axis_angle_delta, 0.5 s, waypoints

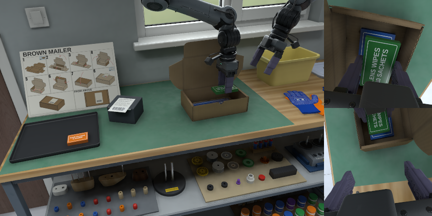R 308 -191 977, -3 43 -90, 100 8 0, 94. L 310 -42 903, 1 1 -100, -100 -8 -1, 54. Base. Camera -637 348 1376, 87 -10 -49, -15 -99 -6

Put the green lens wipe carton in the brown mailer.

right position: 0.0 0.0 0.0
left position: 0.2 0.2 -6.7; rotation: 0.83 0.47 0.31 0.1; gripper: 4.4
base: 0.0 0.0 0.0
